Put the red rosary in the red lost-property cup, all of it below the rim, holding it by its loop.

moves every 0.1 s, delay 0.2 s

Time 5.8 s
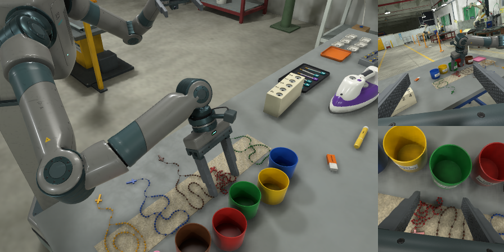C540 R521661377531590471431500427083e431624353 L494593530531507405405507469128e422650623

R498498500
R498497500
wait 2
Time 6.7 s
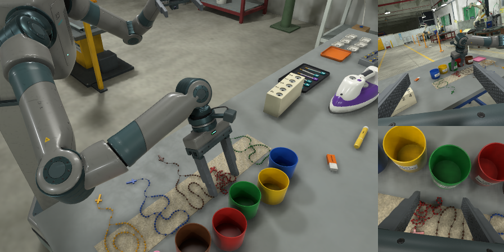C540 R521660377531590470431500427072e431623353 L494593530531507405405507469128e422650623

R501505499
R502505499
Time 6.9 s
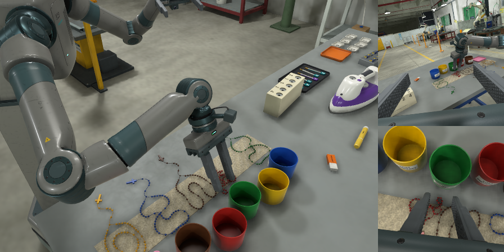C540 R521661377531590471431500427042e431623353 L494593530531507405405507469128e422650623

R502506499
R502506499499500499500
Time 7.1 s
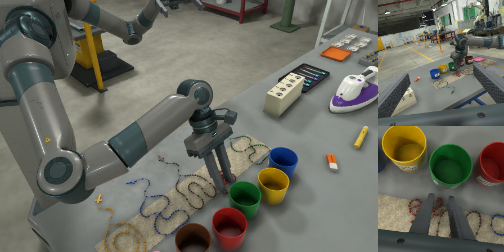C540 R522662376531590471431500427027e431624353 L494593530531507405405507469128e422650623

R501506499
R500506500
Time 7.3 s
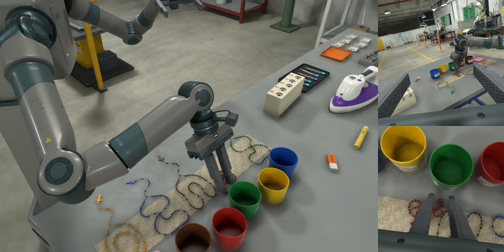C540 R522663376531590471431500428027e431624354 L494593530531507405405507469128e422650623

R499505500500500500500
R499505501
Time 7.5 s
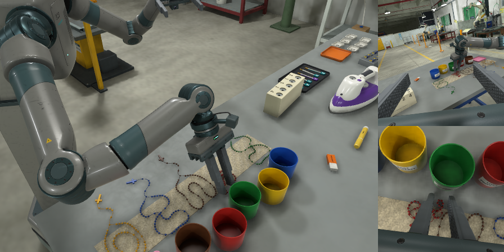C540 R523664376531590470431500428027e431625354 L494593530531507405405507469128e422650623

R499505500
R499506501
